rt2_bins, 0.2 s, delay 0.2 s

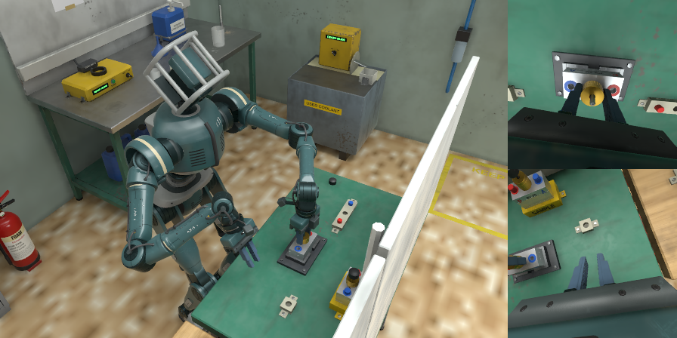R 504 -221 996, 50 1 -87, 2 -100 0, 18. L 542 4 928, 0 0 -100, 1 100 0, 37. Base. Camera 1034 -831 2007, -50 60 -63, 78 63 -3

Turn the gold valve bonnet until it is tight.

0 128 128 128 128 128 128 212 128 128 128 126 128 85 252 128 128 128
